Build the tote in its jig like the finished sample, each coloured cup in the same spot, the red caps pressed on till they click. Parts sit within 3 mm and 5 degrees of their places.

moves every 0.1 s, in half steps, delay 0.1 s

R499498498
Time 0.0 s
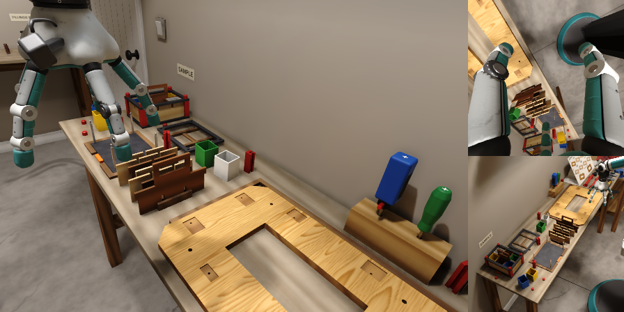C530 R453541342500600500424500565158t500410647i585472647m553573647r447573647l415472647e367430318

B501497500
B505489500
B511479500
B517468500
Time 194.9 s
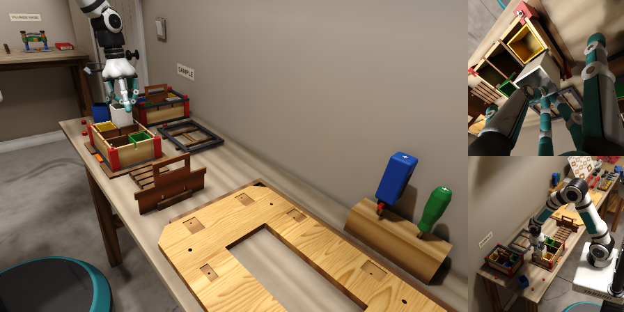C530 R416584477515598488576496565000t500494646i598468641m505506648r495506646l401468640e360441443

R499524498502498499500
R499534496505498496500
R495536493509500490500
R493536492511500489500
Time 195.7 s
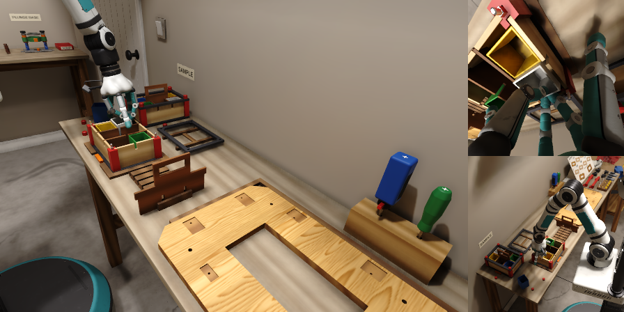C530 R415598477522597496575486564000t500494646i598468641m505506648r495506646l401468640e366446448

R499504496
hold
hold
R499494498t501515490m490488491r510488490
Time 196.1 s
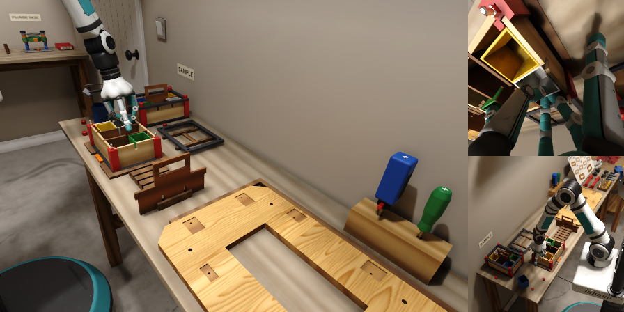C530 R415599476523597496575485564000t500494646i598468641m505506648r495506646l401468640e367447449

R499492498t500501500i501500500m500499500r500499500
R499488496t500499500m500500499r500501500
R499486496m500500499
R502484499t500500499m500500499r500500499
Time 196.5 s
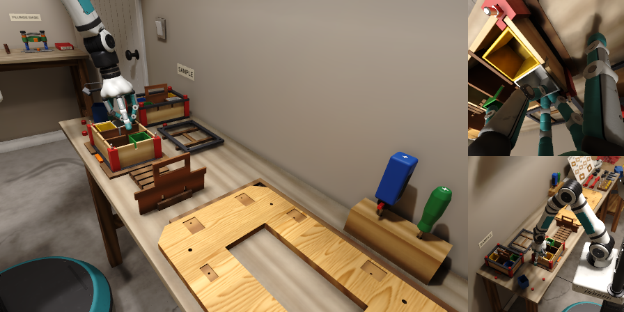C530 R415597476523597496575485564004t500491647i598468641m507508649r493508647l401468640e365445447

R503482501t500500499i499500501m500500499r500500499
R498472505500498500500t500496499i500500501m502503499r498503499l499500499
R488462509500492500500t500495499i507498495m502504499l494498495
R471460526498480501500t500496500i510497492m501503499r499502500l491497493
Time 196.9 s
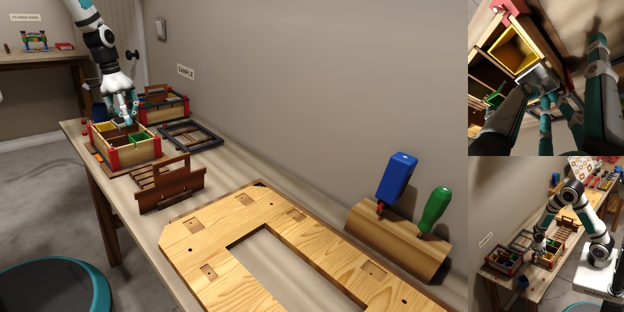C530 R415592477523597496574485565008t500489646i599468641m508509647r492509646l401468641e361442445

R453468546495468504500t500498501i508498494l491497493
R440480561493460505500i504499497r500501501l494498495
R433492566493456505500i504499497l492497493
R430498568493454505500i504498496
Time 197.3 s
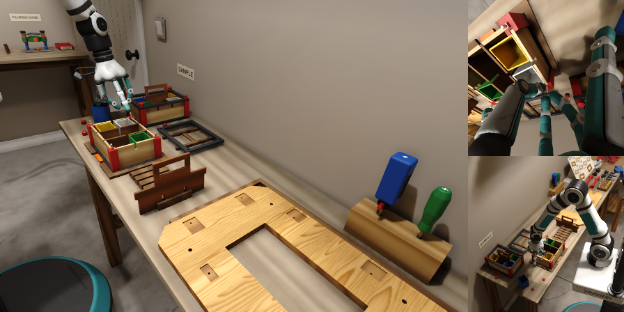C530 R404587488522598498556489582012t500486646i606466635m509511647r491511647l395466636e354440447

R431498567495452504500i504498496
R432498569495452504500
R431498567494454502500i507498494
R432498569494454502500
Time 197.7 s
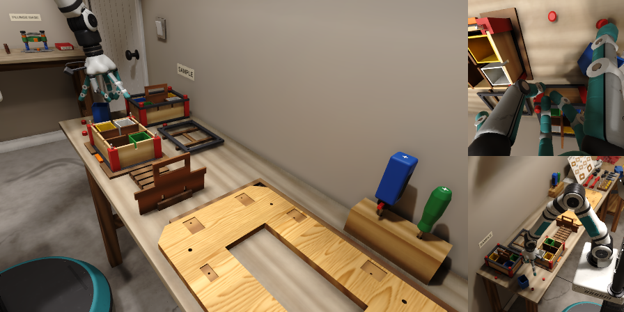C530 R389587503520598500525495597013t500486647i607465634m509511647r491512647l388463630e348442453

R431498567497452503500i504499496
R435500566497454503500i503499497
R439506560496458501500
R453516546496468501500
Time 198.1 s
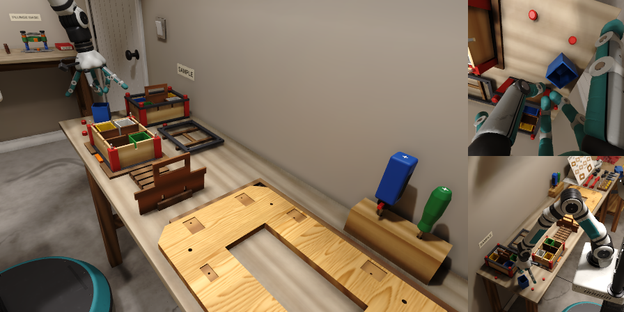C530 R375587518518598503491499600013t500486647i611464631m509511647r491512647l388463630e343444460

R469524531499478503500
R484524515501488502500
R495516504
hold
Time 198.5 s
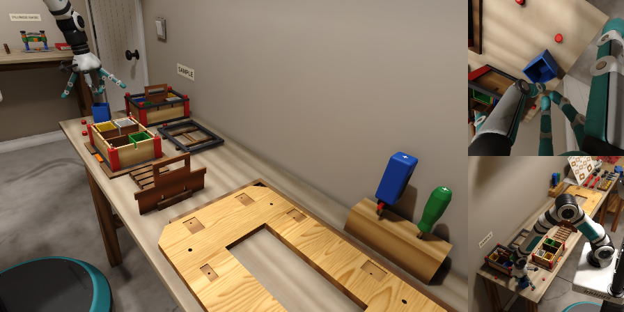C530 R369592525517598504476500597013t500486647i612464630m509512647r491512647l388463630e342447465

R500500496
hold
hold
hold
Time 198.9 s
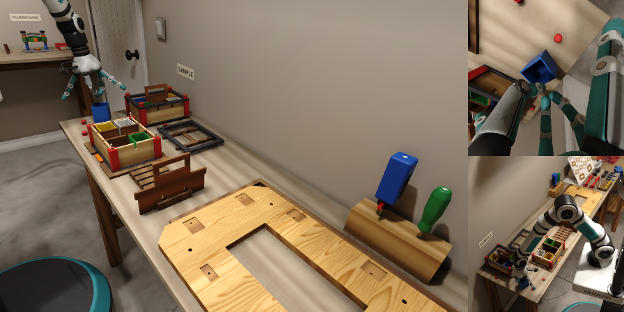C530 R369592525517598504476500597013t500486647i612464630m509512647r491512647l388463630e342447465

R506514498
R510528498
R510536498
R508534499
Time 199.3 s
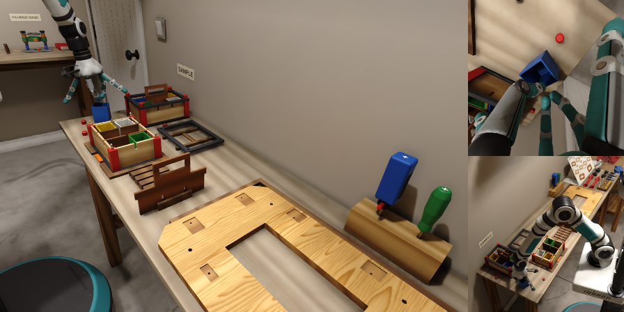C530 R370598525517598504476500597013t500486647i612464630m509512647r491512647l388463630e344450469

R504528499
R501518497
R499508496
hold
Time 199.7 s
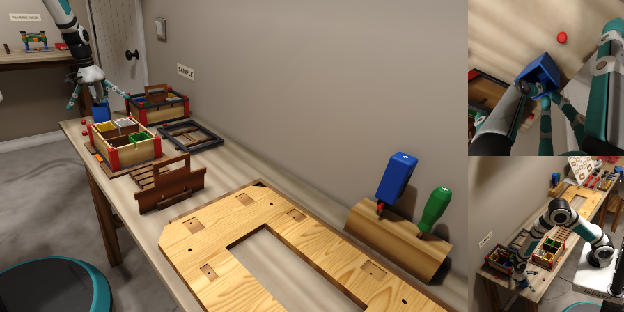C530 R371602525517598504476500597013t500486647i612464630m509512647r491512647l388463630e345453471

hold
hold
Rt500503500i501500499m498497500r503497500
R501498497t500505500m497496500r503496500
Rt500505500m497496500r504495500
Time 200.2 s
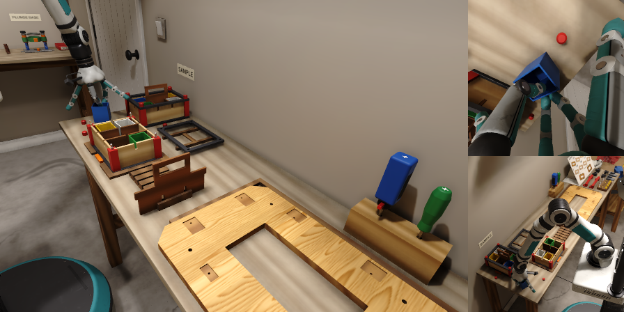C530 R371602525517598504476500597008t500488647i611464631m508510647r493510647l388463630e345453472

Rt500505500m496495500r504494501
Rt500505500m495495501r505494501
Rt500501499m495495501
Rt500512491i500500499m491490490r509488489l501501501
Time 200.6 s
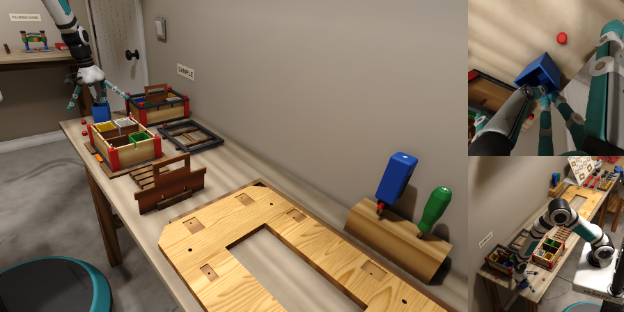C530 R371602525517598504476500597003t500491648i611464631m507507651r494507651l388463630e345453471

Rt500523482i498501502m485482480r515480479l504501504
Rt500530475i495501504m482478474r519476473l507502506
Rt500527478i495502504m483478477r519476475
Rt500526480i494502504m483477478r518476476l506502505
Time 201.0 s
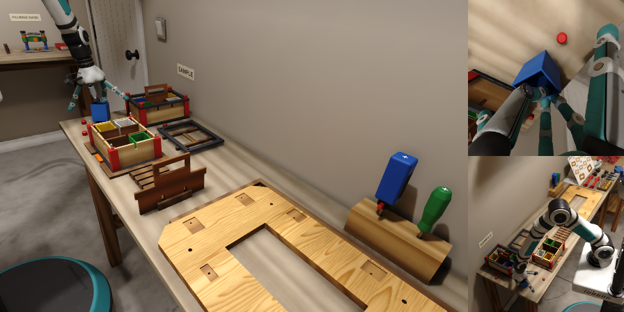C530 R371602525517598504476500597000t500494644i605466636m506507647r495506648l393465635e345453472

Rt500525480i494502504l506502505
R499486498i494502504l506502505
R499468498i493502504l504501503
R501460497i493502504
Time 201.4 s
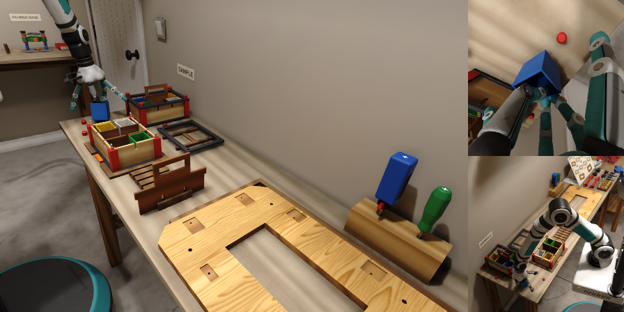C530 R371600525517598504476500597000t500495644i598468641m506507647r495506648l400467640e344452470

R501464497
R501478497i495502503
R499490498
hold
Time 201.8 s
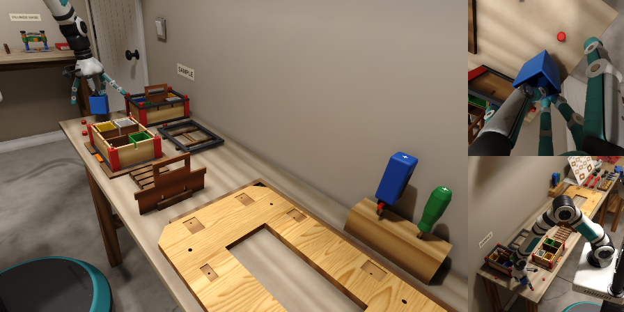C530 R371595525517598504476500597000t500495644i591471644m506507647r495506648l400467640e343449467

hold
hold
R501476497
R502454495
R506430487503510501500
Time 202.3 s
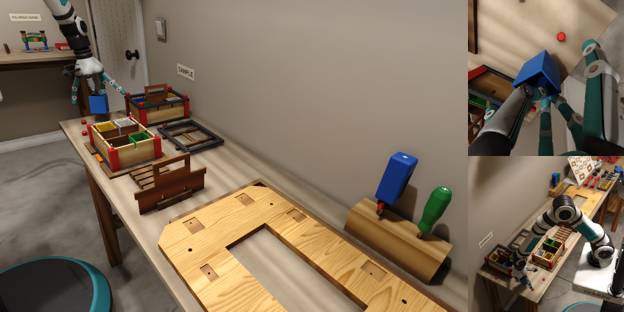C530 R371592525517598504476500597000t500495644i590471645m506507647r495506648l400467640e342447464

R510424477503526503500
R519442465507544506500
R525470454508560510500
R529490446509568512500
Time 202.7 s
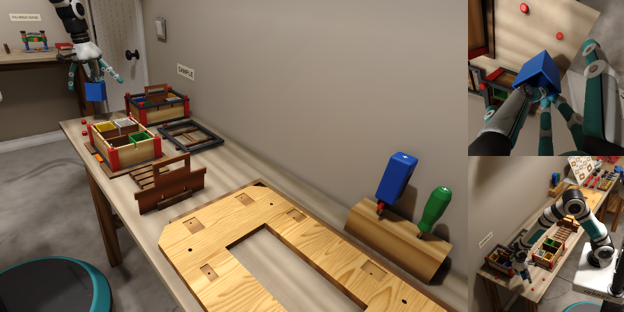C530 R373579520515599504500496600000t500495644i590471645m506507647r495506648l400467640e342440453

R529496446508570510500
R529498446507570508500
R528500444507570508500
R529498446506570510500
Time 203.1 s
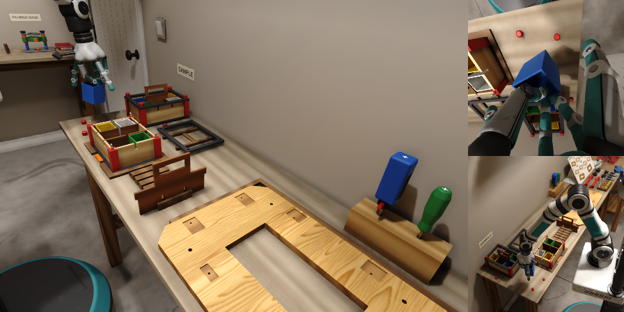C530 R379579509510599504550492586000t500495644i590471645m506507647r495506648l400467640e345438447

R529498446504570511500
R529498446504570509500
R528498444503570507500
R528498444503570507500
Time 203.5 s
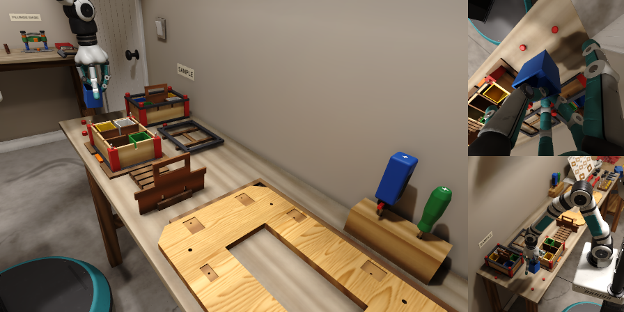C530 R385579498504600504587494548000t500495644i590471645m506507647r495506648l400467640e347436442

R528498444502570510500
R531498445500570511500
R531498445499570509500
R529498446499570509500
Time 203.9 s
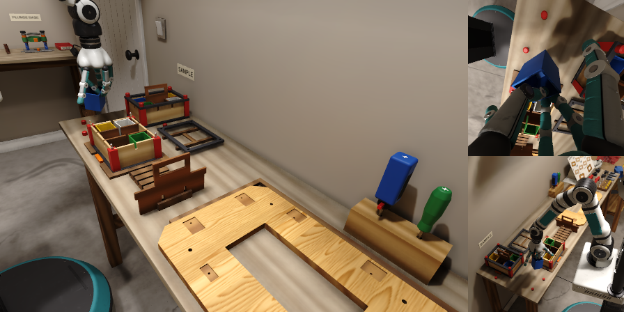C530 R392579486499600504600501498000t500495644i590471645m506507647r495506648l400467640e350436437

R527498447497570510500
R529498446497568510500
R529500446497568508500
R528500444495570508500
